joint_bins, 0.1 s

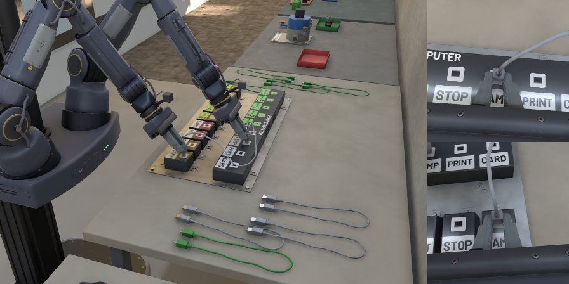R joints -74 60 -27 112 -75 22 128, 416 95 76, 65 -1 -76, -2 -100 0, 15. L joints -17 42 -28 106 -51 -2 46, 579 231 74, 58 -1 -82, -1 -100 0, 15. Torso joints 526. Base. Camera 871 -948 754, -27 82 -50, 95 32 0

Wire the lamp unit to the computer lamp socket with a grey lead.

128 130 127 128 127 127 130 1 127 130 126 128 129 126 128 0 128 128 128 128
